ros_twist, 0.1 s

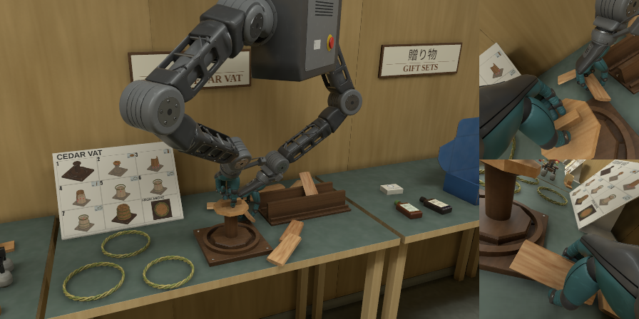R 170 -24 20, -4 15 -99, 82 57 5, 24, tips 16 28 123, 23 67 125, 6 66 124, -10 41 57. L 134 146 156, -1 -2 -100, -78 62 0, 27, tips 15 -26 124, 23 -67 126, 6 -67 125, -10 -40 66. Base. Camera -464 1096 692, 48 -81 -33, -86 -51 -1

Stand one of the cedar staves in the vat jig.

right_twist: {linear: {x: 0.000, y: 0.000, z: 0.010}, angular: {x: 0.00, y: 0.00, z: 0.00}}
right_gripper: {position: 0.014}
right_thumb: {thumb_x: 0.000, thumb_y: 0.000, thumb_z: 0.000}
right_index: {index_x: -0.002, index_y: -0.015, index_z: -0.011}
right_middle: {middle_x: 0.000, middle_y: -0.013, middle_z: -0.011}
right_ring: {ring_x: 0.000, ring_y: 0.008, ring_z: -0.010}
left_twist: {linear: {x: -0.001, y: 0.001, z: 0.040}, angular: {x: 0.00, y: 0.00, z: 0.00}}
left_gripper: {position: 0.028}
left_thumb: {thumb_x: 0.000, thumb_y: 0.000, thumb_z: 0.000}
left_index: {index_x: 0.000, index_y: 0.000, index_z: 0.000}
left_middle: {middle_x: 0.000, middle_y: 0.000, middle_z: 0.000}
left_ring: {ring_x: 0.000, ring_y: 0.000, ring_z: 0.000}
cmd_vel: {linear: {x: 0.000, y: 0.000}, angular: {z: 0.00}}
